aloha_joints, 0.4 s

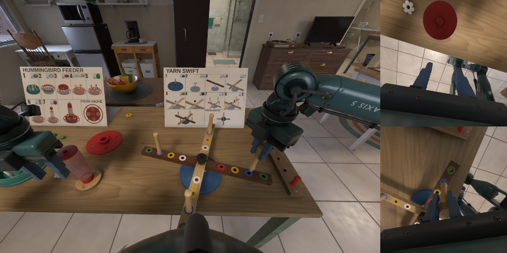R joints 91 50 -81 120 -84 98 -50, 385 -180 1039, 1 0 -100, -86 -51 -1, 17. L joints 102 90 -89 133 -81 100 -131, 296 351 1042, 0 0 -100, 10 -100 0, 48. Torso joints 418. Base. Camera 114 3 1356, 77 3 -64, 4 -100 0
[1.783, 1.574, -1.553, 2.321, -1.417, 1.741, -2.286, 0.43, 1.597, 0.869, -1.412, 2.086, -1.473, 1.714, -0.877, 0.16, 0.418, 0.000, 0.000, 0.000]

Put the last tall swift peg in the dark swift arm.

[1.787, 1.573, -1.549, 2.319, -1.412, 1.746, -2.286, 0.43, 1.606, 0.872, -1.426, 2.087, -1.470, 1.703, -0.880, 0.00, 0.415, 0.000, 0.000, 0.000]
